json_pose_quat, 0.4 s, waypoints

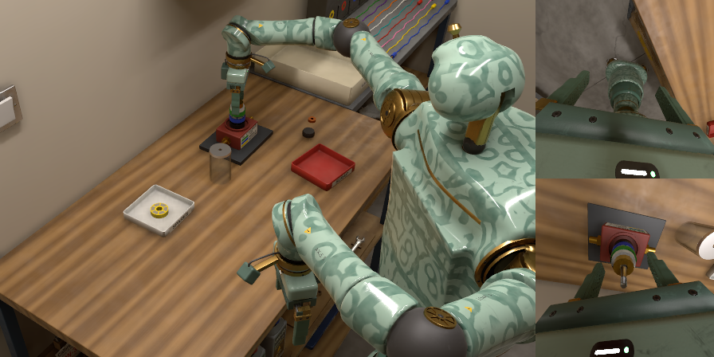R 341 -691 138, 1 1 -100, 33 94 2, 70. L 399 101 237, 0 0 -100, 0 -100 0, 110. Base. Camera 628 762 1118, -20 -74 -64, -97 22 4
{"right": {"position": [0.341, -0.691, 0.138], "rotation": [0.004, 0.166, 0.986, 0.007], "gripper": 0.070}, "left": {"position": [0.399, 0.101, 0.237], "rotation": [0.000, -1.000, 0.000, 0.001], "gripper": 0.110}, "base": [0.000, 0.000, 0.000]}

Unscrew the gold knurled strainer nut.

{"right": {"position": [0.343, -0.694, 0.137], "gripper": 0.055}}
